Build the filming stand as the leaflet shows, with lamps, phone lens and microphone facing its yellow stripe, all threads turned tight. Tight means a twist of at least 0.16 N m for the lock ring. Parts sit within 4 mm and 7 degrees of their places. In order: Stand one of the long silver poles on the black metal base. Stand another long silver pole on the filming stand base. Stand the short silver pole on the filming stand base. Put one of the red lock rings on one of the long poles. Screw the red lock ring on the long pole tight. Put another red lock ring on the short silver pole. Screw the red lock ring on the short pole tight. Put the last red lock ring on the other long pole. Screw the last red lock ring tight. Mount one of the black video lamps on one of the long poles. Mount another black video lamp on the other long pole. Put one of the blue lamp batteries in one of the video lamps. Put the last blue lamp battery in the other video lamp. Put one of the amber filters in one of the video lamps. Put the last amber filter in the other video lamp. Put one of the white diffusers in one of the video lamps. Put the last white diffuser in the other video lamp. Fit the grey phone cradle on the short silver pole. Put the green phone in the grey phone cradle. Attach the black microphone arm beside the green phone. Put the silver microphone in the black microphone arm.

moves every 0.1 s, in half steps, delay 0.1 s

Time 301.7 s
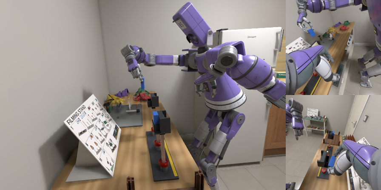C514 R498533479542591497490501401022t515521624i516571625m506544564r490542556e514510569 L575551435518597518570500429030t515484624i515422625m507457574r490460566e640548404

R530502418500476500500
R519532447500486500500
R511556471500494502500
R503562492498498500500
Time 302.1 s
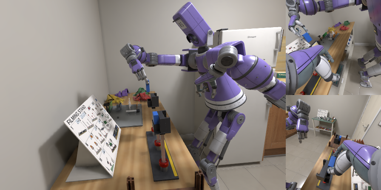C514 R504536463542591503504502400022t515521624i516571625m506544564r490542556e516509548 L575551435518597518570500429030t515484624i515422625m507457574r490460566e640548404

R500552500
R500530500
hold
hold
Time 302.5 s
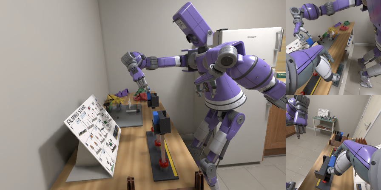C514 R504545463543590503505501400022t515521624i516571625m506544564r490542556e516515548 L575551435518597518570500429030t515484624i515422625m507457574r490460566e640548404

hold
R502502502
R506504501502502500500
R506504501
hold
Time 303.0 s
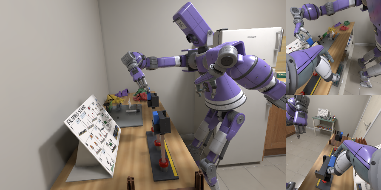C514 R505546463542591503504501400022t515521624i516571625m506544564r490542556e516515549 L575551435518597518570500429030t515484624i515422625m507457574r490460566e640548404

hold
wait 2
R502500498498500502500
R502502498
R500506498498500500500
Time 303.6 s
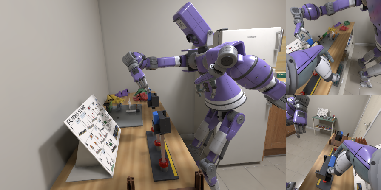C514 R505546463542591503504501400022t515521624i516571625m506544564r490542556e516516550 L575551435518597518570500429030t515484624i515422625m507457574r490460566e640548404

R500508500
R500508500
R500506500
R500508500
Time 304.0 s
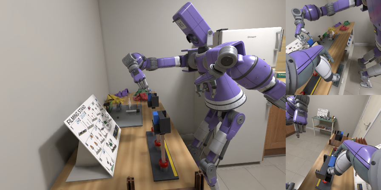C514 R505547463542591502504500400022t515521624i516571625m506544564r490542556e516517550 L575551435518597518570500429030t515484624i515422625m507457574r490460566e640548404

R500510500e500498502
R500510500
R500508500t502513497i501488497m500501499r500501500
R500512500
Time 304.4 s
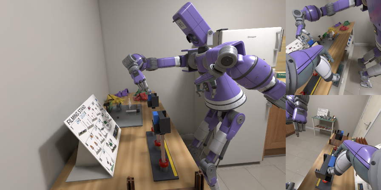C514 R505549463542591502504500400022t515521624i516571625m506544564r490542556e516517550 L575551435518597518570500429030t515484624i515422625m507457574r490460566e640548404

R500512500
R500512500
R500512500
R500510500
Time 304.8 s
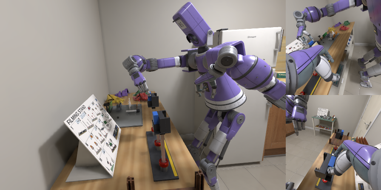C514 R505552463542591502504500400022t516521624i515571625m506545563r490543556e516518550 L575551435518597518570500429030t515484624i515422625m507457574r490460566e640548404

R500510500
hold
hold
Rt500511498i501489498
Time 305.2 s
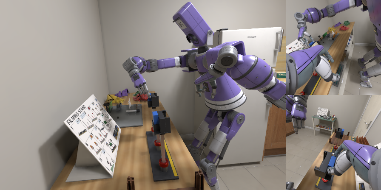C514 R505554463542591502504500400022t516521624i515571625m506545563r490543556e516520550 L575551435518597518570500429030t515484624i515422625m507457574r490460566e640548404

Rt500505499i500495499
R500500500500498500500t500499500i500501500
hold
Rt500498500i500501500
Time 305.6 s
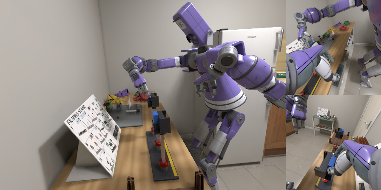C514 R505554463542591502504500400023t515520624i515572625m506545563r490543556e516520550 L575551435518597518570500429030t515484624i515422625m507457574r490460566e640548404

Rt500498500i500502500
Rt500496500i500504500
Ri500504500m500500501
Rm500499503r500499502
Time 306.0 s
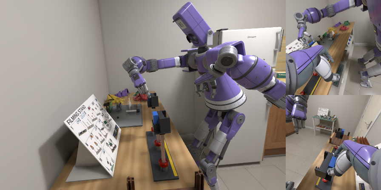C514 R505554463542591502505500400029t515517624i515575625m506545563r490543556e516520550 L575551435518597518570500429030t515484624i515422625m507457574r490460566e640548404

Rm500499505r500498504
Ri500501500
R500490500
R500476500r500500501
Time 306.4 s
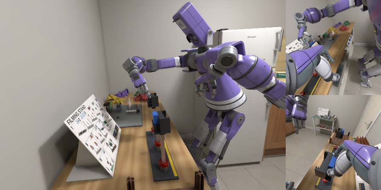C514 R505554463542591502505500400030t515515624i515577625m506544567r490541560e516520550 L575551435518597518570500429030t515484624i515422625m507457574r490460566e640548404

R500468500
R500468500m500500502r500500502
R500478500m500499504r500499503
R500490500m500499505r500499504
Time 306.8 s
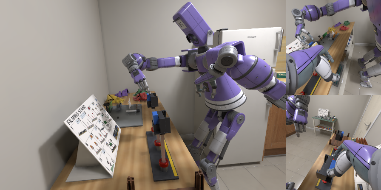C514 R505548463542591502505500400031t515515624i515578625m506544569r490541561e516517550 L575551435518597518570500429030t515484624i515422625m507457574r490460566e640548404

Rr500500504
Rm500500502r500500503
Rm500500501
Rt500499501i501503501m500500503
Rt500492502i502511502m499502516
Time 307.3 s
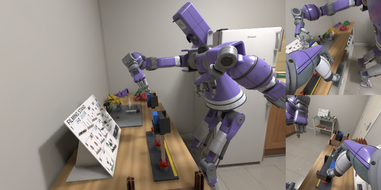C514 R505547463542591502505500400030t515515624i515578625m506543573r490540566e516516550 L575551435518597518570500429030t515484624i515422625m507457574r490460566e640548404

Rt500482501i504518501m498519539
Rt500478499i506519499m499544547
Rt500481497i506516497m501553533
Ri505510497m502543513
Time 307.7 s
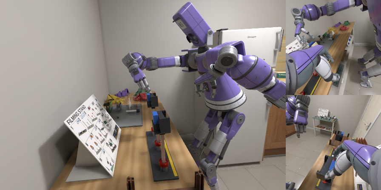C514 R505547463542591502505500400064t515499626i519596627m504560613r490540566e516516550 L575551435518597518570500429030t515484624i515422625m507457574r490460566e640548404

Rm501525501
Ri501502500
hold
hold
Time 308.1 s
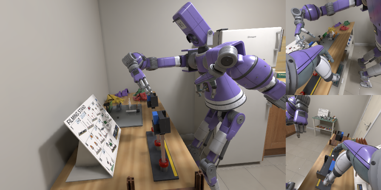C514 R505547463542591502505500400096t515488623i524606624m506605625r490540566e516516550 L575551435518597518570500429030t515484624i515422625m507457574r490460566e640548404

hold
Re503522496
Re506542491
Re507546485
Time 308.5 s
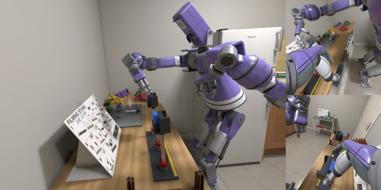C514 R505547463542591502505500400096t515488623i524606624m506606625r490540566e516518549 L575551435518597518570500429030t515484624i515422625m507457574r490460566e640548404

Re509540483
Re512538480
Re512538476
Re515538474
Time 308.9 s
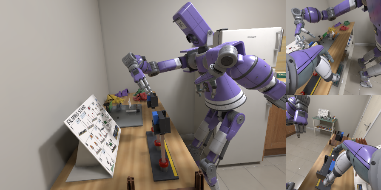C514 R505547463542591502505500400096t515488623i524606624m506606625r490540566e517527546 L575551435518597518570500429030t515484624i515422625m507457574r490460566e640548404

Re514530478
hold
hold
hold
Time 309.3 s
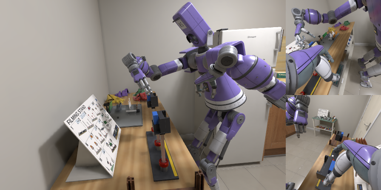C514 R505547463542591502505500400096t515488623i524606624m506606625r490540566e520533541 L575551435518597518570500429030t515484624i515422625m507457574r490460566e640548404

hold
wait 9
R500472500t500507501i500498500m500497500
R499448506500502500500t500513501i500492501m500492500
R495450528502508502500t500516501i500488501m500488500e486474532
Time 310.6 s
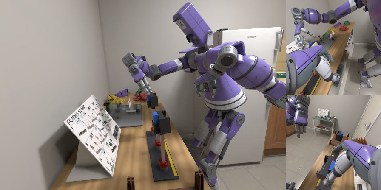C514 R505545463542591502505500400096t515489623i524605625m506606625r490540566e520531541 L575551435518597518570500429030t515484624i515422625m507457574r490460566e640548404

R490472557503518505500t500514500i500487500m500488500e480494570
R485504585505526507500t500513500i500488500m500488500e485522599
R482530604507532507500t500514500i500489500m500488500
R481544612507536507500t500514500i500488500m500488500
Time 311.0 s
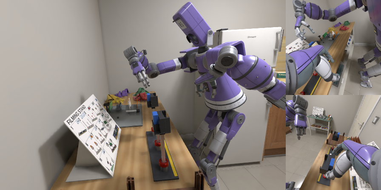C514 R503539473539592499493502400067t515508624i523589625m506591625r490540566e516530554 L575551435518597518570500429030t515484624i515422625m507457574r490460566e641548404

R481544612507536507500t500512500i500488500m500488500
R481542610507534507500t500509500i500488500m501488500
R481544610507534507500t500508500i500488500m501488500
R479544612507534509500t500507500i500489500m500488500e541530604
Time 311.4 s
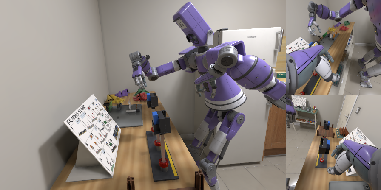C514 R499548497532594494466506406037t515523624i523574625m506576625r490540566e520539580 L575551435518597518571500429030t515484624i515422625m507457574r490460566e641548405

R481544612508534510500t500501500i500498500m500499500
R481544610509534508500t500506499i500497499m500497499r500500498
R481544608507534507500t500502500i500498500m500497500r501500500
R481546612507536507500t500502500i500497500m500497500r501500500
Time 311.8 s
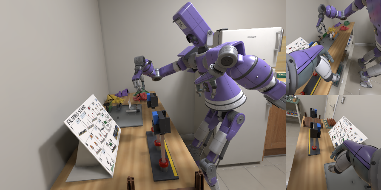C514 R495557521524597492443507418024t515528624i524566625m506568625r490540566e530544602 L575551435518597518570500429030t515484624i515422625m507457574r490460566e640548404

R481546612507536509500t500499500i500499500r500500501
R481544612507536509500t500501500i500499500m500499500
R481544612508536510500t500506498i500497499m500497499r499500499
R481544608508534510500t500501500i500499500m500499500r500500501
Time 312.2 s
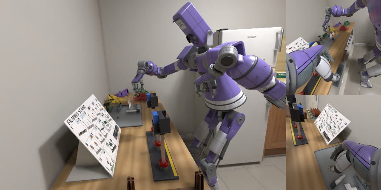C514 R490567545515598491423506436019t515530624i524564625m506565625r490540566e545542621 L575551435518597518571500429030t515484624i515422625m507457574r490460566e640548404

R481546610507536509500t500504499i500498499m500498499r500500499
R481544610507536507500t500497502i500501501m500500501r500500501
R481544610507536507500t500497501
R481544610507536509500
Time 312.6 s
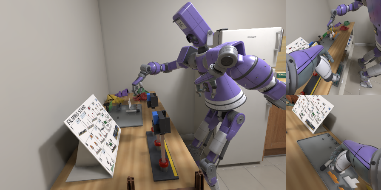C514 R486577568507600493409503459014t515534624i524562625m506563625r490540565e559531634 L575551435518597518571500429030t515484624i515422625m507457574r490460566e640548404

R481544608508534510500
R481544610508536510500
R482546606507534509500
R486544581505526507500
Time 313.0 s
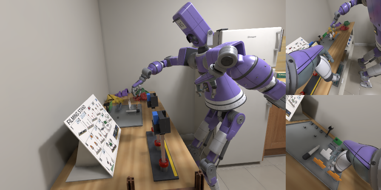C514 R482586592499600497401499484018t515530624i524563626m506563626r490540566e566517638 L575551435518597518570500429030t515484624i515422625m507457574r490460566e640548404

R491542551503516505500
R496526524502508502500
hold
hold
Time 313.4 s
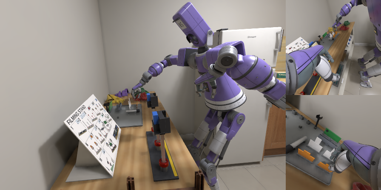C514 R480594604495600500400495497018t515530624i524563626m506563626r490540566e566516638 L575551435518597518570500429030t515484624i515422625m507457574r490460566e640548404

hold
hold
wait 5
Re504510501 Le500500502
hold
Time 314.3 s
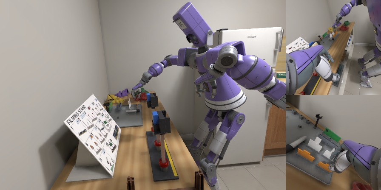C514 R480594604495600500400495497018t515530624i524563626m506563626r490540566e566516638 L575551435518597518570500429030t515484624i515422625m507457574r490460566e640548404

hold
hold
hold
hold
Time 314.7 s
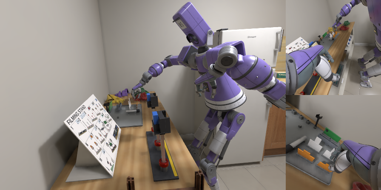C514 R480594604495600500400495497018t515530624i524563626m506563626r490540566e567517639 L575551435518597518570500429030t515484624i515422625m507457574r490460566e640548404

hold
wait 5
R502512502501500506500
R506524501500500512500
R508530499498498510500
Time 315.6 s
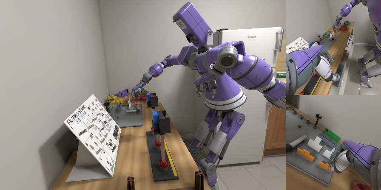C514 R480596605493600500400493497018t515530624i524563626m506563626r490540566e567517639 L575551435518597518570500429030t515484624i515422625m507457574r490460566e640548404

R505526497
R500516498
R500508500
hold
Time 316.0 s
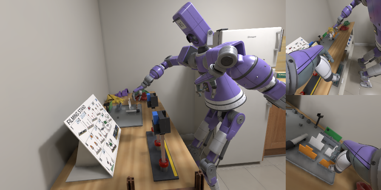C514 R480600604489599499401489497018t515530624i524563626m506563626r490540566e567518639 L575551435518597518570500429030t515484624i515422625m507457574r490460566e640548404

Rt500503500i500496500m500497500
Rt500506500i500494500m500494500
Ri500494500
Rt500505500i500493500m500494500
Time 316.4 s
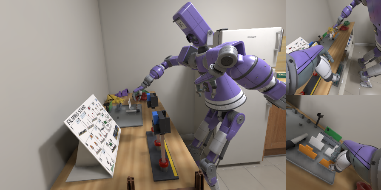C514 R481600604489599499401489497010t515534625i524559626m506559626r490540566e567518639 L575551435518597518570500429030t515484624i515422625m507457574r490460566e640548404

Rt500505500i500493500m500494500
Rt500505500m500494500
R500498500t500505500i500496499
R500492500t500504498i499495498m500498498
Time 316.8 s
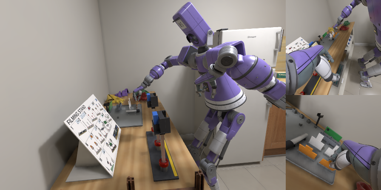C514 R481600604489599499401489497000t515538625i524553627m507553626r490540566e567518639 L575551435518597518570500429030t515484624i515422625m507457574r490460566e640548404

R500484500t501508496i498494497m499497497r500500498
R500470500t501512495i498493497m499495496r500500497
R500464500m499496498
R500476500r500500497
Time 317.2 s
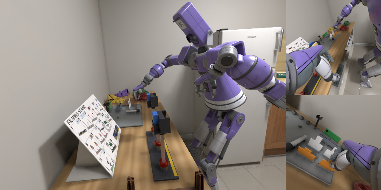C514 R481596604489599499401489497000t515538624i524552625m506552625r490540564e567516639 L575551435518597518570500429030t515484624i515422625m507457574r490460566e640548404

R500492500r500500497
Rm500495498
Rr500500497
R500496500
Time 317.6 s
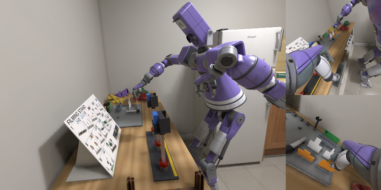C514 R481594604489599500401489497000t515539624i524552626m506553625r490540561e568515639 L575551435518597518570500429030t515484624i515422625m507457574r490460566e640548404

R500472500r500501497
R500444500
R501422492
R506412479t502511496r500501498
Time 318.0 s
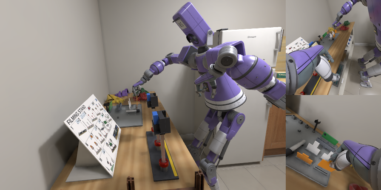C514 R481586604489599500401489497000t515539624i524551626m506553625r490541558e570512639 L575551435518597518570500429030t515484624i515422625m507457574r490460566e640548404

R510416451
R517432424500500498500
R521448404501502496500
R522456396
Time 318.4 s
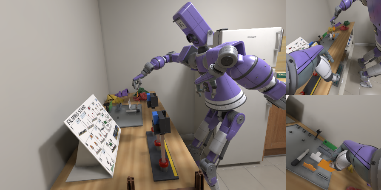C514 R483570592490599500401490497000t515539624i524552626m506553625r490542556e571508640 L575551435518597518570500429030t515484624i515422625m507457574r490460566e640548404

R523462392498500498500
R525462389499500496500
R525460389e412584446
R525460389e403572428
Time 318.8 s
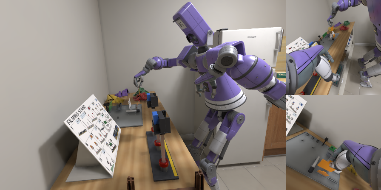C514 R488561569492600499400492498000t515539624i524552626m506553625r490542556e560522635 L575551435518597518570500429030t515484624i515422625m507457574r490460566e640548404

R526460387501500496500e396560409
R526462387501502496500e394546395
R525462389501502496500e401510392
R525462389e410468397
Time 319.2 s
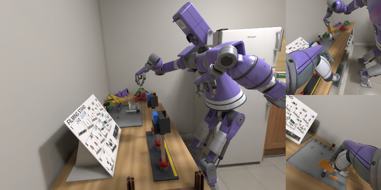C514 R494553545494600499400494498000t515539624i524552626m506553625r490542556e539535618 L575551435518597518570500429030t515484624i515422625m507457574r490460566e640548404

R523458390500500498500e423436404
R525462393501500496500e435420404
R525460389e447410397
R525460389e462398400
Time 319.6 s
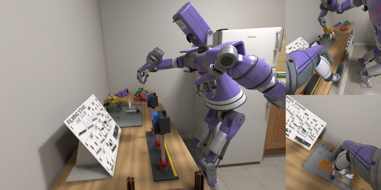C514 R499545522496600500400496499000t515539624i524552626m506553625r490542556e521524596 L575551435518597518570500429030t515484624i515422625m507457574r490460566e640548404

R525458391498500498500e479396401
R525460391499502496500e493392401
R525462391e508388404
R525460393498500498500e525390403 Le502500500
